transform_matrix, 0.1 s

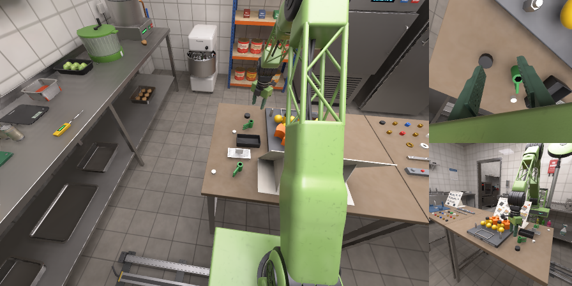R 895 60 104, 0 0 -100, -64 -77 0, 52. Base. Camera 16 205 772, 64 9 -77, 13 -99 0
matrix: 0.765 -0.644 -0.003 0.895 -0.644 -0.765 0.000 0.060 -0.002 0.002 -1.000 0.104; gripper: 0.052
base: 0.000 0.000 0.000

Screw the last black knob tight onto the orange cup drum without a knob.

matrix: 0.902 -0.432 -0.003 0.904 -0.432 -0.902 -0.001 0.097 -0.002 0.002 -1.000 0.080
